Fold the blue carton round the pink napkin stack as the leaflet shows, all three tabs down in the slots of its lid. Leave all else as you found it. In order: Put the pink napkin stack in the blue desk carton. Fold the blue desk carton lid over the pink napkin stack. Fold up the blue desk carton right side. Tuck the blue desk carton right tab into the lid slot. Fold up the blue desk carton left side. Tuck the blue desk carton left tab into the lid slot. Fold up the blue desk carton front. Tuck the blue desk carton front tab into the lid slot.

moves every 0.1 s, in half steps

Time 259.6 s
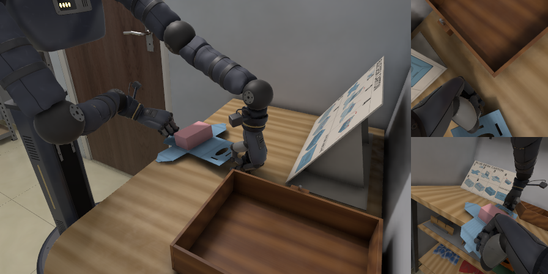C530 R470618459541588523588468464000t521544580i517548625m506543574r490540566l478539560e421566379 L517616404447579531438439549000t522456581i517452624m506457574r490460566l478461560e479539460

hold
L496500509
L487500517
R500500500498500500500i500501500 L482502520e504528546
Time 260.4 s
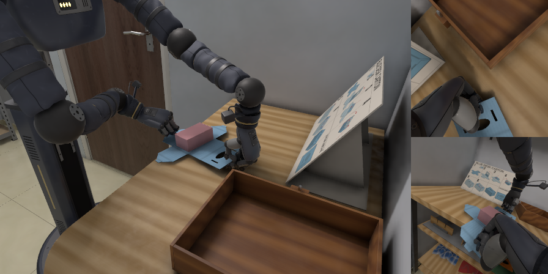C530 R470617459541588522588467465000t521543580i518546624m506543574r490540566l478539560e421565378 L513616409447579531438439549000t522456581i517452624m506457574r490460566l478461560e480545470

R488452484486486474500i499502501 L500500500i500502500
R487448476480480463500e490496463 Li500500501
R487452470474476457500e465504454
R493468467471476453500e457506452
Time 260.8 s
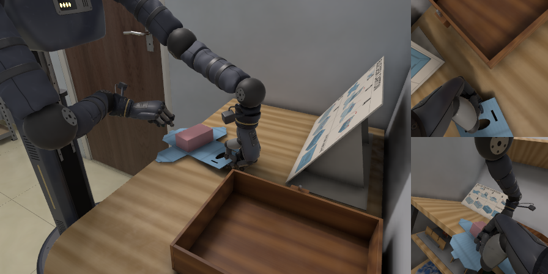C530 R468606453560578517580442484000t521544580i517547624m506543574r490540566l478539560e419565370 L513616409447579531438439549000t522456581i517453624m506457574r490460566l478461560e480545470

R501484465471476451500e480494457 Li500501500
R507494466473474451500 Li500501500
R509494465473474453500
R509494465471474453500 Li500499500
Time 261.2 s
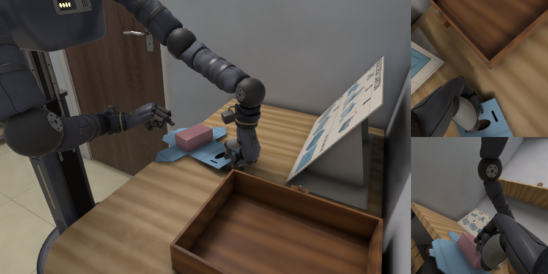C530 R470602446582555516553416513000t521544580i517548624m506543574r490540566l478539560e418562362 L513616409447579531438439549000t522456580i517453624m506457574r490460566l478461560e480545470

R510496463471474453500 Li500499500
R521508465473474453500e507484478
R528518467476476456500e494496489
R518514480484486473500e493500495
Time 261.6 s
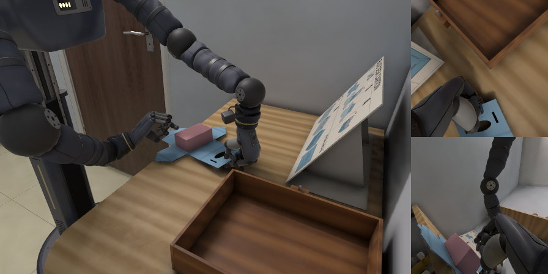C530 R474602438593527525516409538000t521544580i517548624m506543574r490540566l478539560e419558357 L513616409447579531438439549000t522456580i518454624m506457574r490460566l478461560e480545470

Li500498501
hold
hold
R506512501
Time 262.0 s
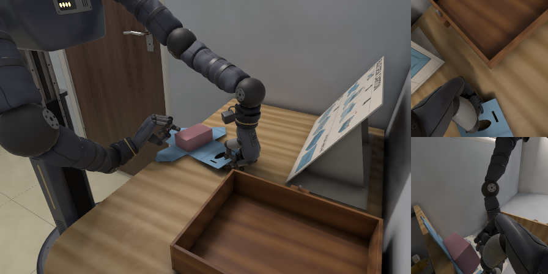C530 R475603437593524526512410541000t521544580i517548624m506543574r490540566l478539560e419558357 L513616409447579531438439549000t522456580i518453624m506457574r490460566l478461560e480545470

R513526501
R509530504
R505528503500502500500 L498496500
R502518502 L493482506
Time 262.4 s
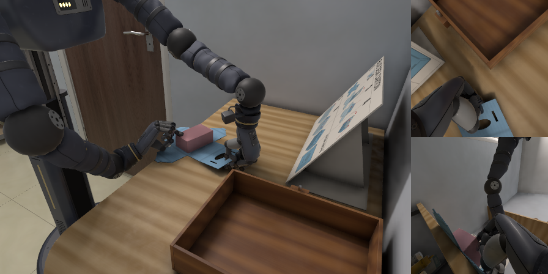C530 R477608438594524526512409540000t521544580i517551626m506543574r490540566l478539560e419561361 L513616409447579531438439549000t522456580i518452625m506457574r490460566l478461560e480545470

R500508500 L488466511i499500500
Ri501494498 L483446516496502501500
Ri501493498 L478430523494502501500
Ri501492498 L468424534492502502500
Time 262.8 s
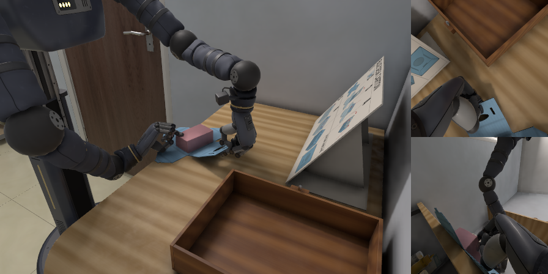C530 R477609438594524525512409540000t521544580i516552626m506543574r490540566l478539560e419561362 L509604412447580529438440551000t522456580i517451625m506457574r490460566l478461560e481548481

Rt501501500i501492497 L458428544488504503500
Ri501491497 L452438553482504504500
L448450561479504505500i500502499e484524596
Ri502491497 L446468563475506506500
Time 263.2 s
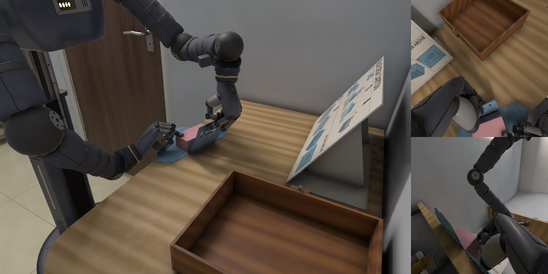C530 R477609438594524525512409540000t522544580i517550625m506543574r490540566l478539560e419561362 L499591423447582520440447560000t522456580i517451625m506457574r490460566l478461560e479554500

L448482563471508506500
L453496555470508504500i499500500
Ri501492497 L459506548468508505500i499499501
L465518545468508505500
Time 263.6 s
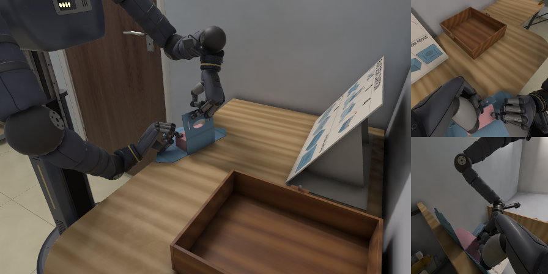C530 R477609438594524525512409540000t522545580i518548625m506543574r490540566l478539560e419561362 L488589435445584504446461574000t522456580i517451625m506457574r490460566l478461560e468559521

L470528539468506505500i500502499
L474532532468506505500
L483532524470508504500
L489528517472506504500
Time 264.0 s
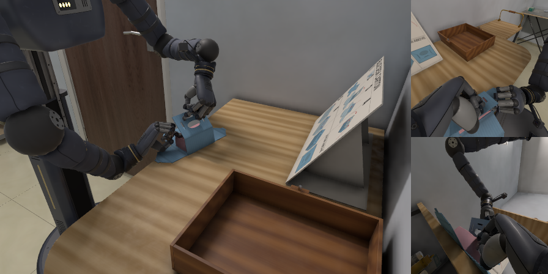C530 R477609438594524525512409540000t522545580i517548625m506543574r490540566l478539560e419561362 L482595441443581487451479584000t522456580i518455624m506457574r490460566l478461560e456560535

R500502498 L494524511474502502500
R489492498 L494522510479496498500
R475482497t499499500m501502501 L492526510483490496500
R459478499 L492526508482488494500
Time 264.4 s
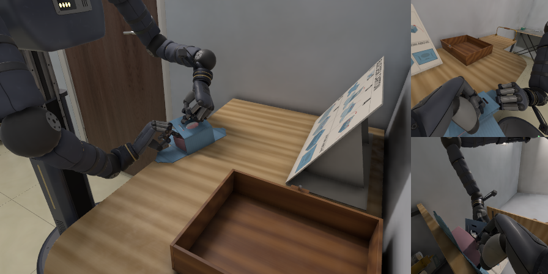C530 R474607438594524525512409541000t521544580i518546624m506543574r490540566l478539560e417561360 L481599443445578471448495585000t521457581i518456623m506457574r490460566l478461560e447561540

R440484499497500503500 L495520507482488494500i499497501
R433494502479506509500i500496498 L497518505482488494500i499496501
R434506508460512515500t500501500i500501501e469498472 L498516500482488494500
R435512512450514517500i499504501e467502481 L500510500491492496500i499495502
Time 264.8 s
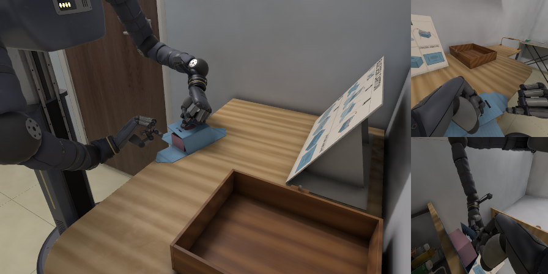C530 R460606438593533516520418554000t521544580i518542622m507544574r490540566l478539560e411560353 L480603443452576456441509580000t521457580i518455623m506457574r490460566l478461560e438562543

R441512511452514517500i499505502e463508490
R464508506472508510500i500502501 Li499495502
Li499495502
Ri500502501 Li499495501
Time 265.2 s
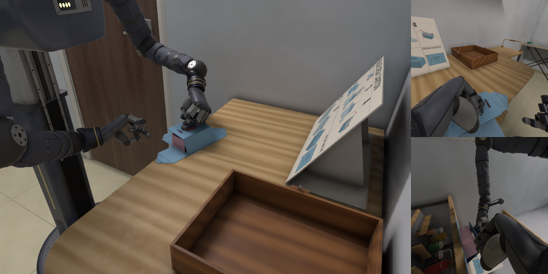C530 R451609439590543501530434569000t521544580i518546624m507544574r490540566l478539560e406562352 L480603443453576454440510579000t522456580i517452625m506457574r490460566l478461560e437562543

R502500500500500500500
Li499497501
Li499496501
hold
hold
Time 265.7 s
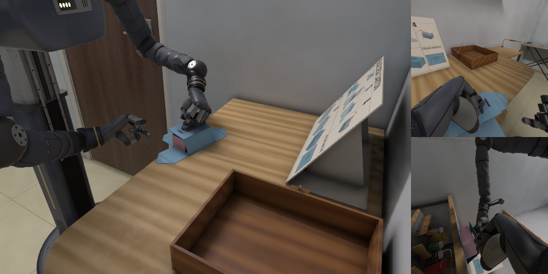C530 R452609439590543501530434569000t521544580i518547624m507544574r490540566l478539560e406562352 L480603443453576455440510579000t522456580i517451625m506457574r490460566l478461560e437562543

hold
hold
hold
hold
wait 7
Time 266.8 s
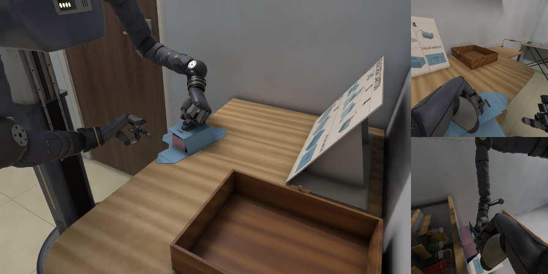C530 R452609439590543501530434569000t521544580i518547624m507544574r490540566l478539560e406562352 L480603443453576455440510579000t522456580i517452625m506457574r490460566l478461560e437562543

hold
hold
hold
hold
hold
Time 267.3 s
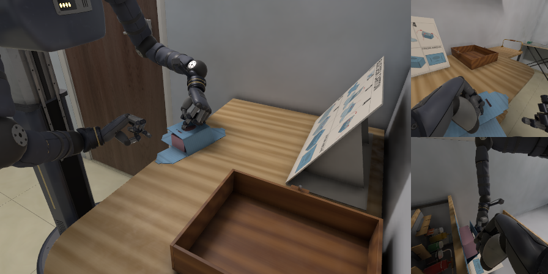C530 R452609439590543501530434569000t521544580i518547624m507544574r490540566l478539560e406562352 L480603443453576455440510579000t522456580i517452625m506457574r490460566l478461560e437562543

hold
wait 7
Li499495501
hold
hold
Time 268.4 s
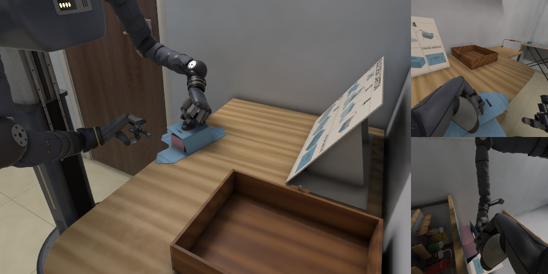C530 R452609439590543501530434569000t521544580i518547624m507544574r490540566l478539560e406562352 L480603443453576455440510579000t522456580i517452625m506457574r490460566l478461560e437562543

Li499494501
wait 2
R540504532487502505500 Li499494501
R579508563475504508500 Li499494501
R587510561477504507500e547510557 L500502500498500500500i499493501
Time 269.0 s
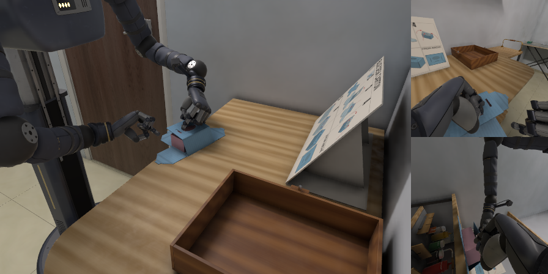C530 R460610445589545496533442574000t521544580i518547624m507544574r490540566l478539560e410563357 L480603443453576455440510579000t522456580i517451625m506457574r490460566l478461560e437562543

R577512545485504507500e546504549
R568514528493502504500 L500500500
R554514515 L500500498
R537508500 L500504498500498500500
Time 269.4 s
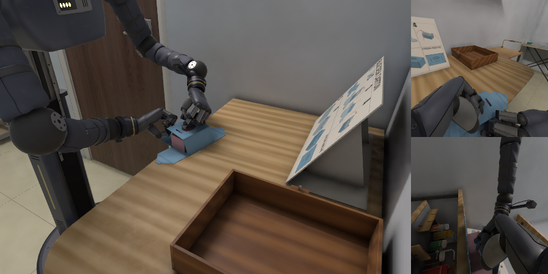C530 R475613452588547491536448578000t521544580i518547624m507544574r490540566l478539560e418564366 L480603443453575454440511579000t522456580i517450625m506457574r490460566l478461560e437563543

R521502491 L500506500500496500500
R510500490 L502506500
R507500492 L503504495i499497500
R507500494 L507502492i499496500
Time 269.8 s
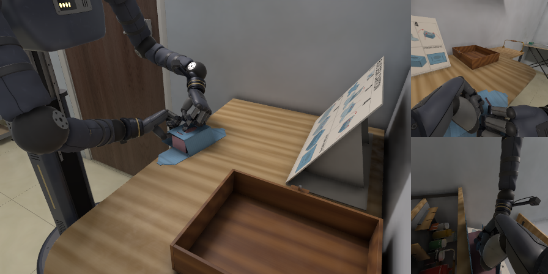C530 R478613451588547491536448578000t521544580i518547624m507544574r490540566l478539560e419563366 L481604443454575453438511578000t522456580i517449626m506457574r490460566l478461560e436563543

R510500492 L510500490
R512500491 L510500490
R510500492 L510500488
R508500492 L510500488
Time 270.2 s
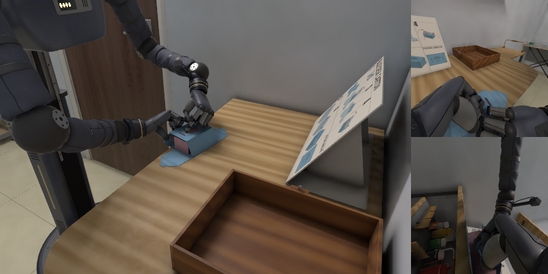C530 R481613449588547491536448578000t521544580i518547624m507544574r490540566l478539560e420562365 L483604440454575453438511578000t522456580i517450625m506457574r490460566l478461560e438564540

R507500492 L508500490
R488498503 L505500495
R465494510e492504500
R443492500
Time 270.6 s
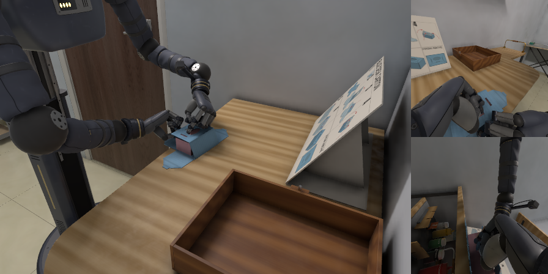C530 R478612449588547491536448578000t521544580i518547624m507544574r490540566l478539560e419562364 L484604439454575453438511578000t522456580i517450625m506457574r490460566l478461560e439564539

R431492486
R425492475
R430492472
R457496483
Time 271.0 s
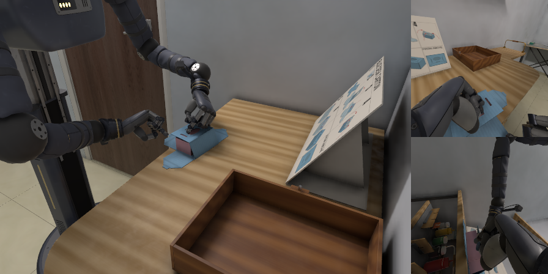C530 R464611445588547491536448578000t521544580i518547624m507544574r490540566l478539560e411563358 L484604439454575453438511578000t522456580i517450625m506457574r490460566l478461560e439564539

R487498495
hold
hold
hold
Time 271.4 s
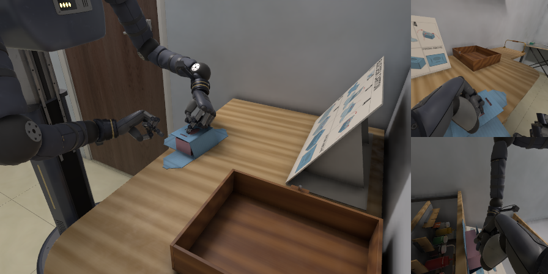C530 R461610444588547491536448578000t521544580i518547624m507544574r490540566l478539560e410563357 L484604439454575453438511578000t522456580i517450625m506457574r490460566l478461560e439564539

Li499496501
hold
hold
Li499497500
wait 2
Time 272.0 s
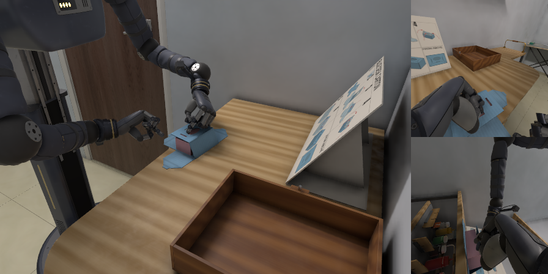C530 R461610444588547491536448578000t521544580i518547624m507544574r490540566l478539560e410563357 L484604439454575453438511578000t522456580i517450625m506457574r490460566l478461560e439564539

hold
hold
Li499495501
hold
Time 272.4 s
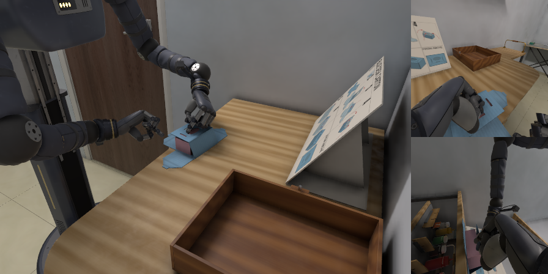C530 R461610444588547491536448578000t521544580i518547624m507544574r490540566l478539560e410563357 L484604439454575453438511578000t522456580i517451625m506457574r490460566l478461560e439564539

Li499494501
hold
hold
hold
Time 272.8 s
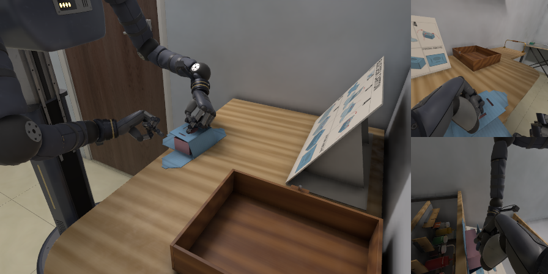C530 R461610444588547491536448578000t521544580i518547624m507544574r490540566l478539560e410563357 L484604439454575453438511578000t522456580i517450625m506457574r490460566l478461560e439564539

L500500500
Lt499500500i500501500
R500500498 Li500502500
R506496478512500516500e507482474
R512488452526500535500e507458437
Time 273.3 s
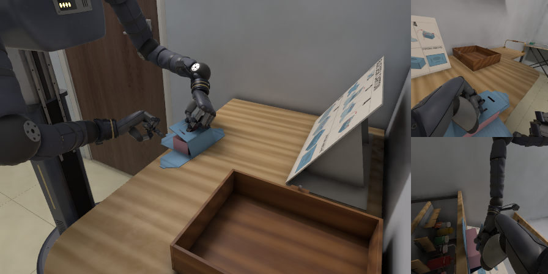C530 R461610444587549492537448577000t521544580i518547624m507544574r490540566l478539560e410561354 L484604439454575453438511578000t521456580i517452625m506457574r490460566l478461560e439564539

R517482437535502546500e503442420
R518482435539502549500e499434418
R523484438539502547500e496434427
R530488442537504547500e499436439
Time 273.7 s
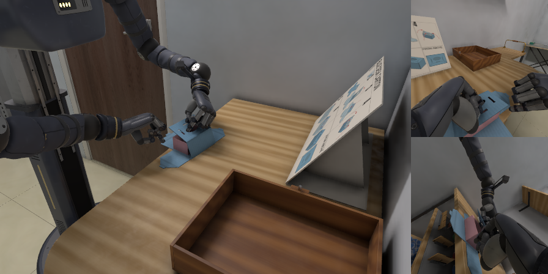C530 R465608429562578510559446560000t521544580i518547624m507544574r490540566l478539560e410548337 L484604439454575453438511578000t521456580i517453624m506457574r490460566l478461560e439564539

R540494450535508550500e507444456
R552500456535512548500e516450470
R557502459533514548500
R557502459533512550500
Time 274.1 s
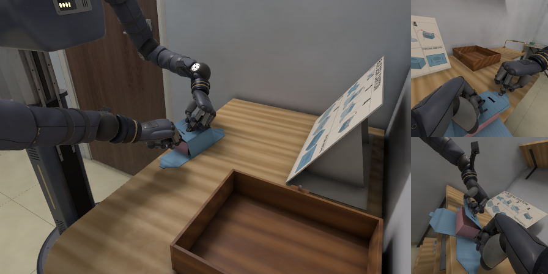C530 R474608419531590529581459541000t521544580i518547624m507544574r490540566l478539560e413536329 L484604439454575453438511578000t521456580i517453624m506457574r490460566l478461560e439564539

R557504459533512550500 Lt501500500
R557506459533514548500
R557512479529512541500
R559524506521508530500
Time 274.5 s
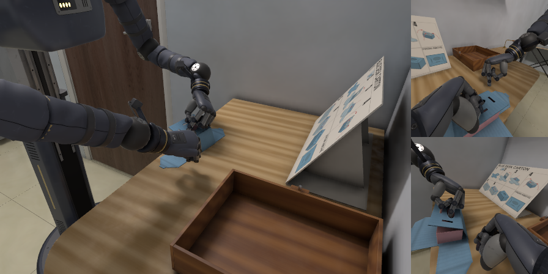C530 R486609413503586550595483525000t521544580i518547624m507544574r490540566l478539560e421529329 L484604439454575453438511578000t522456580i517453624m506457574r490460566l478461560e439564539

R553530525510504518500 Lt500499500
R541530538
R523522532500500500500
Lt499500500
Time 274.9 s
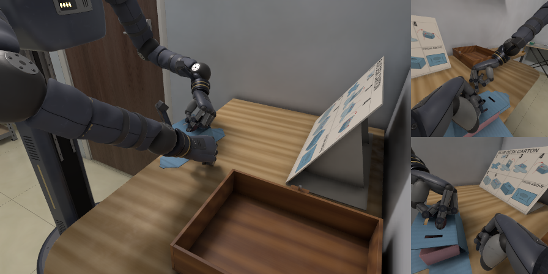C530 R495615420496584555597490523000t521544580i518547624m507544574r490540566l478539560e431532338 L484604439454575453438511578000t522455580i517453624m506457574r490460566l478461560e439564539

R500500500
hold
hold
hold
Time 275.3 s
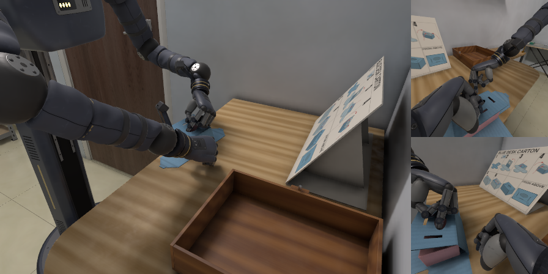C530 R495615420497584555597489523000t521544580i518547624m507544574r490540566l478539560e430532338 L484604439454575453438511578000t521456580i517453624m506457574r490460566l478461560e439564539

R492504508
R483506514500502500500
R483504516
R488504513 L502502498
